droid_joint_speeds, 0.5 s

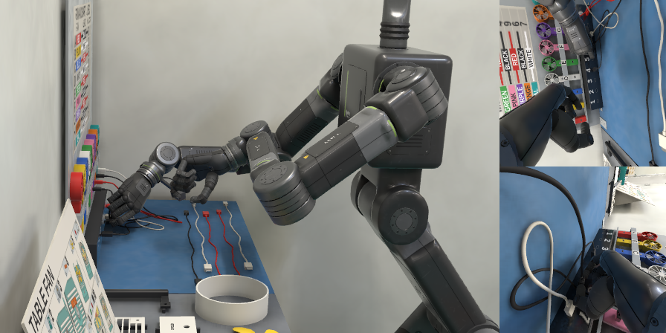R joints 34 22 -27 70 67 -46 -110, 626 -171 25, 76 -2 -64, -3 100 -7, 5, tips 19 33 106, 18 60 108, 7 46 62, -10 43 56, -22 42 51. L joints 55 15 -83 112 -3 -101 22, 454 26 139, 49 59 -64, -77 64 0, 14, tips 17 -26 107, 17 -67 107, 6 -44 74, -10 -41 66, -22 -39 60. Torso joints 339. Base. Camera 546 1599 601, -15 -96 -23, -99 14 6

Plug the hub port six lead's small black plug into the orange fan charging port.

[0.03, -0.01, -0.01, -0.06, 0.05, -0.02, -0.09, 1.00, 0.000, 0.000, 0.000, 0.000, 0.000, 0.000, 0.000, 0.000, 0.000, 0.000, 0.000, 0.000, 0.000, 0.000, 0.000, 0.00, 0.00, 0.00, 0.00, 0.00, 0.00, 0.00, 0.85, 0.000, 0.000, 0.000, 0.000, 0.000, 0.000, 0.000, 0.000, 0.000, 0.000, 0.000, 0.000, 0.000, 0.000, 0.000, 0.000, 0.000, 0.000, 0.000]
